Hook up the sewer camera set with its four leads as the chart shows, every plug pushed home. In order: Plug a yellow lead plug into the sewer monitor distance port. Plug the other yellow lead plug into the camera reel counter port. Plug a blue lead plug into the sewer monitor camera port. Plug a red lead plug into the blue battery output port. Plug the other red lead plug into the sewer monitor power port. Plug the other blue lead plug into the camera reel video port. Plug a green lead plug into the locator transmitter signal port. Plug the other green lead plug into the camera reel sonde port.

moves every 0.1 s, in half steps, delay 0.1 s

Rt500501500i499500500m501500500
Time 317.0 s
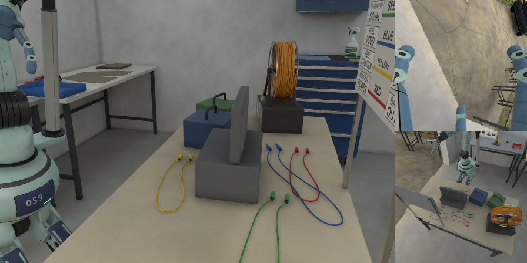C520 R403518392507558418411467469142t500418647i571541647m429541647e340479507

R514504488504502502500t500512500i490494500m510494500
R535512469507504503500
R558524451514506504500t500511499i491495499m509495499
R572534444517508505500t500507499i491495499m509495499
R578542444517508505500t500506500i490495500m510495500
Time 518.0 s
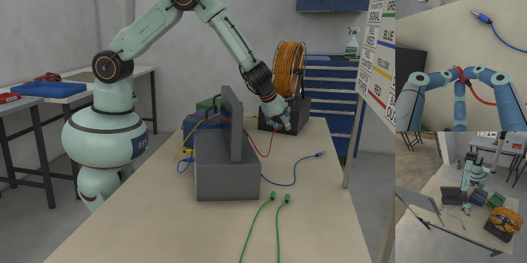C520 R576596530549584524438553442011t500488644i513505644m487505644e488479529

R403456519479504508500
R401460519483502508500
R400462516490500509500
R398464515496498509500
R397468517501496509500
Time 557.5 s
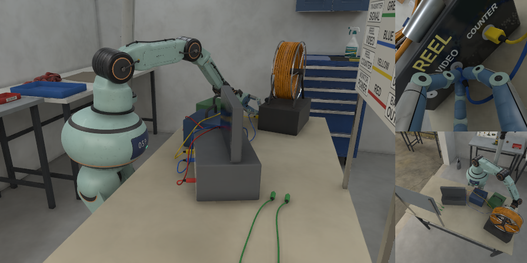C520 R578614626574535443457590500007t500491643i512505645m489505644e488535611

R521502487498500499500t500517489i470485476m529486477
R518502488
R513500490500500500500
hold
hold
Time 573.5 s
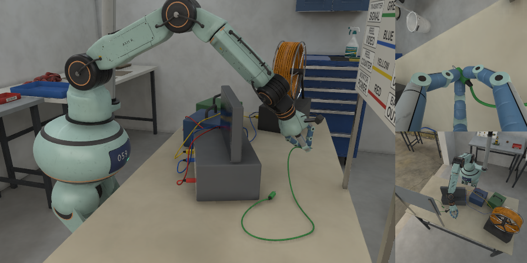C520 R589604494555581522425559469008t500490644i513504645m488504645e488500496

B482530500
B481533500
B479534500
B478536500
B478537500
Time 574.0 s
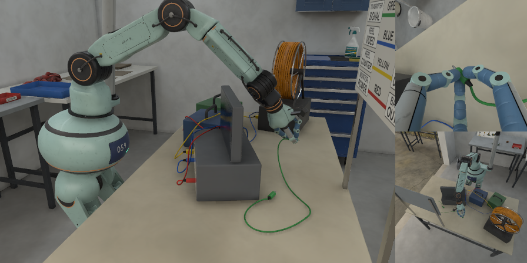C520 R584604514554581522425559469008t500490644i513504645m488504645e483500515

B478537500
B478537500
B479535500
Ri491499497 B480534500
B481532500
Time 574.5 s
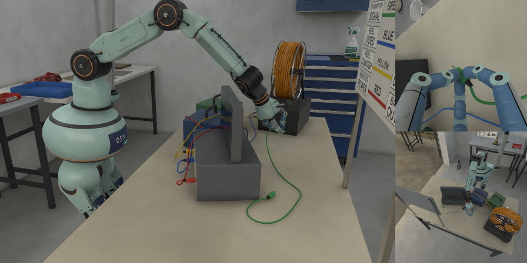C520 R577604536555581522425559469008t500490644i513504645m488504645e477500538

B482530500
Ri491499496 B483528500
B485525500
B488521500
Rm509499496 B491516500
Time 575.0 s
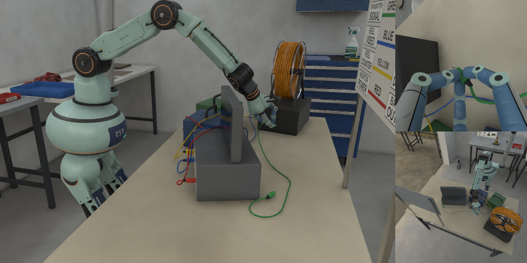C520 R573604554555581522425559469008t500490644i513504645m488504645e472500556

Rt500501500 B493512500
B495507500
B498503500
hold
hold
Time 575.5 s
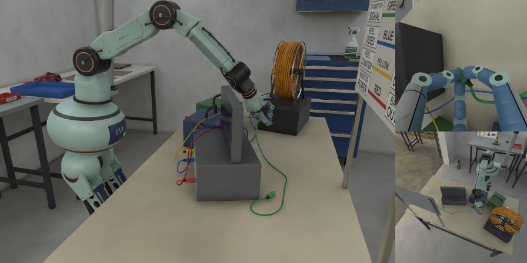C520 R571604559555581522425559469008t500490644i513504645m488505645e471500562

hold
hold
R480490522505498504500
R459482545511498511500
R445474563513496514500
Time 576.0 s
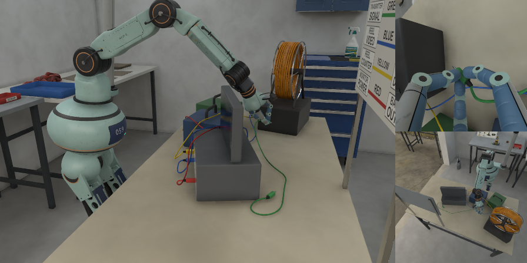C520 R569603562553581525424558470008t500490644i513504645m488505645e470499563

R442470575517496516500
R449468585517496516500
R460470594515496515500
R485472600513498510500
R510474604512500503500
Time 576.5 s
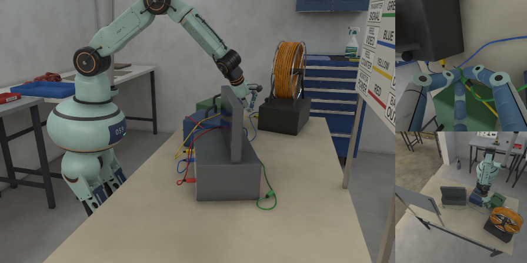C520 R555595585541583537418551476008t500490644i513505645m488505645e464487570

R527476605506504496500
R532480603499506491500m509499496
R531492605497506488500
R530504608495508487500
R527516605491508485500i490499496
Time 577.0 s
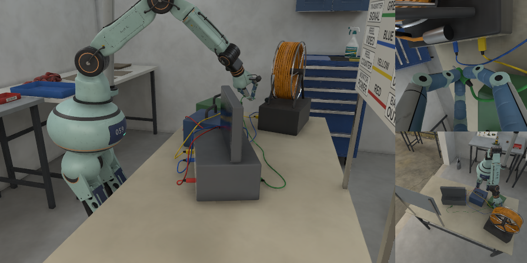C520 R562590614548580537420557480008t500490644i513505645m488505645e464486584

R518526606489508485500
R497538599490510487500
R472546590489512491500
R448540582490512493500
R428530576491510496500
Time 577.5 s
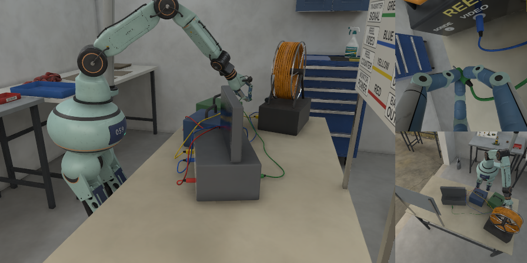C520 R561600640559577524425563481008t500490644i513505645m488505645e466491601

R416522571493508497500
R410518564495508496500m510499496
R408512558497506497500
R404508552496506498500
R398508541498506499500
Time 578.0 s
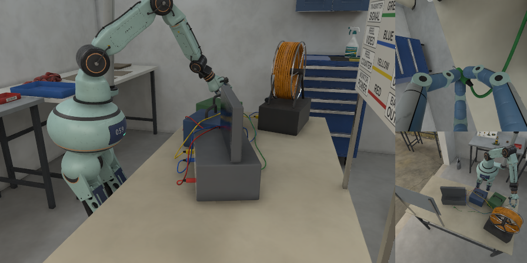C520 R537604658563576515426565483008t500490644i513505645m488505645e458487616

R394506529498506499500i490499496
R393502517498506499500
R390500508498506499500
R391500501500504500500
R392500498500504500500
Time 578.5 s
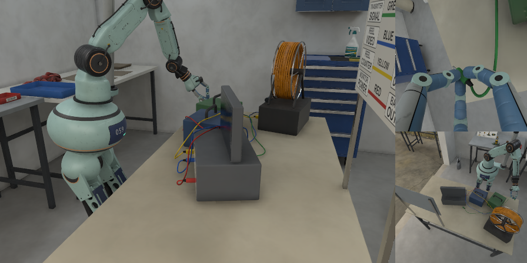C520 R508605663565575511426566487008t500490644i513505645m488505645e446480625

R399500496500504500500i490500495
R411498495500504500500
R428498495
R445500496502502501500
R470500498
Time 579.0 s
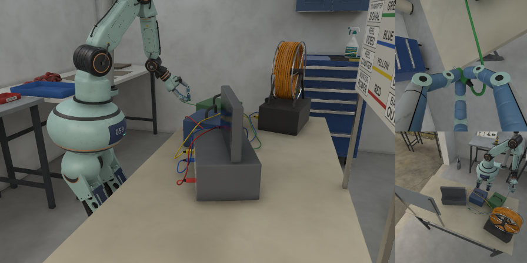C520 R484604661566574510427567489008t500491644i513505645m488505645e434475630

R492500499t500499500
hold
Rt500501499i492498496m508497496
R502498496500502500500
R509486480500514500500i492498497
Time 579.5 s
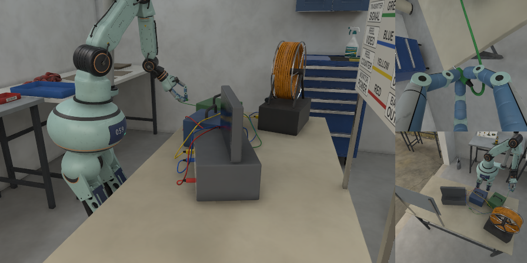C520 R481604661566574510426567490008t500490643i513505645m488505645e433474630

R519472460503526499500t500501500
R522466448505534498500
R523466447505536498500
R521472450502536496500
R518476453500536496500
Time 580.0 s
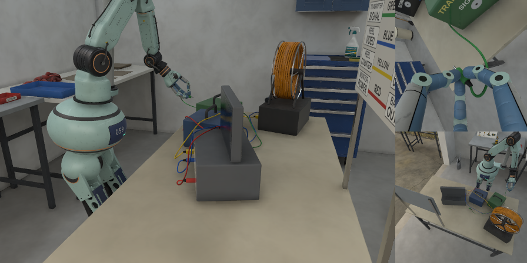C520 R487596649568573494428568512008t500491644i513505645m488505645e432470624

R516482457498538495500
R516488461496538494500
R516490463494536493500
R516490463494536493500
R517490466494536493500m508499496
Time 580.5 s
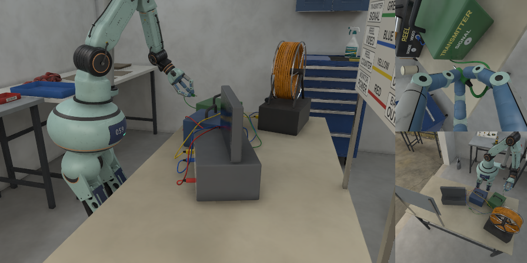C520 R491592637565569469440572534008t500491644i513505645m488505645e433470623

R515492470494532493500
R508494482497520497500i491498496
R503498493
hold
hold
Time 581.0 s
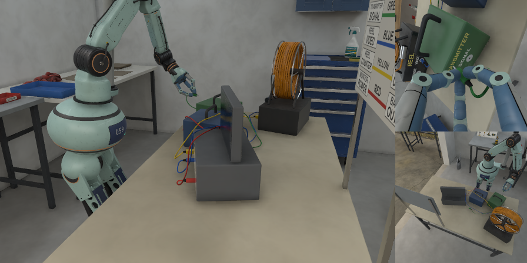C520 R494590631560566455450575543008t500491644i513505645m488505645e435472624

R520502484496500498500
R541504470494498498500
R551504463494498498500m509499497
R545504465494498498500
R533506475
